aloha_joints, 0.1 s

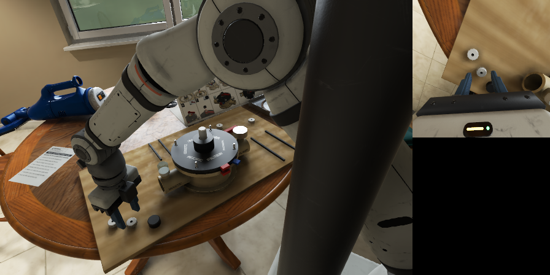R joints -100 33 96 1 51 0, -41 555 53, -1 0 -100, 98 18 -1, 44. Torso joints 355. Base. Camera -214 145 529, 64 51 -57, 56 -82 -10
[-1.747, 0.580, 1.668, 0.011, 0.888, -0.008, 0.40, 0.355, 0.000, 0.000, 0.000]

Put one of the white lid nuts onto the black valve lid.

[-1.746, 0.587, 1.671, 0.012, 0.879, -0.010, 0.40, 0.355, 0.000, 0.000, 0.000]
